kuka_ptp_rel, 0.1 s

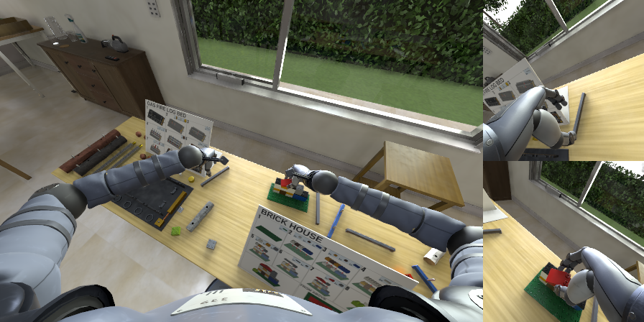R joints 34 54 -64 110 21 -53 80, 507 -202 140, 4 26 -96, 99 -15 0, 25, tips 14 27 124, 24 67 125, 6 67 125, -10 42 56, -22 42 51. L joints 53 38 -76 100 28 -64 62, 563 132 168, 0 0 -100, -99 11 0, 54, tips 15 -12 124, 24 -81 126, 6 -81 125, -10 -40 66, -21 -39 60. Torso joints 841. Base. Head 0 52. Camera 126 0 766, 62 0 -78, 0 -100 0

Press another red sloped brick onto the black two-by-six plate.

R: PTP_REL {A1 -0.16, A2 -2.00, A3 0.64, A4 -1.05, A5 -1.75, A6 -2.51, A7 2.40}
R: GRIP(10.0)
L: GRIP(54.4)
